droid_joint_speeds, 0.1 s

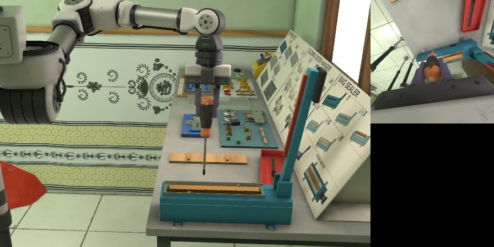R joints -75 109 84 112 61 86 -106, 652 92 1048, -6 -15 -99, 93 -36 0, 32. Torso joints 664. Base. Camera 311 -921 1423, 25 90 -36, 96 -27 1

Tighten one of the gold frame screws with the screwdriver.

[0.01, 0.10, -0.27, 0.18, -0.02, 0.09, -0.38, 0.80, 0.003, 0.000, 0.000, 0.00]
